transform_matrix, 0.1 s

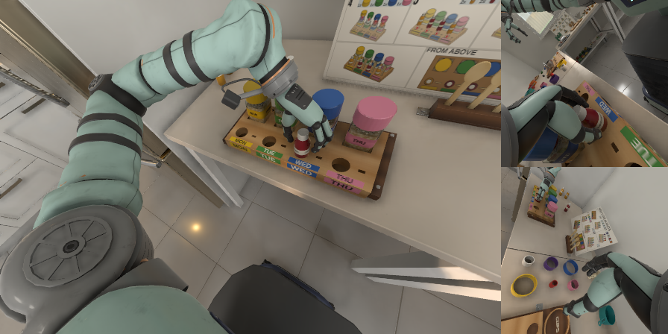R 505 -503 1091, 0 0 -100, 68 74 0, 64, tips 12 1 105, 18 78 105, 4 78 105. L 468 117 867, -2 -2 -100, 6 100 -2, 41, tips 13 -13 105, 18 -66 105, 3 -66 105. Base. Head 33 40. Camera 253 46 1150, 35 42 -84, 51 -84 -20
right matrix: -0.737 0.675 0.003 0.505 0.675 0.737 0.001 -0.503 -0.001 0.003 -1.000 1.091; gripper: 0.064; thumb: 0.012 0.001 0.105; index: 0.018 0.078 0.105; middle: 0.004 0.078 0.105
left matrix: -0.998 0.056 -0.017 0.468 0.056 0.998 -0.019 0.117 0.016 -0.020 -1.000 0.867; gripper: 0.041; thumb: 0.013 -0.013 0.105; index: 0.018 -0.066 0.105; middle: 0.003 -0.066 0.105
base: 0.000 0.000 0.000
head: 0.578 0.702

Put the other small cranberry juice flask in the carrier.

right matrix: -0.738 0.675 0.002 0.505 0.675 0.738 0.001 -0.503 -0.001 0.002 -1.000 1.091
left matrix: -0.999 0.029 -0.017 0.470 0.029 0.999 -0.018 0.118 0.017 -0.019 -1.000 0.901; thumb: 0.013 -0.012 0.104; index: 0.017 -0.066 0.105
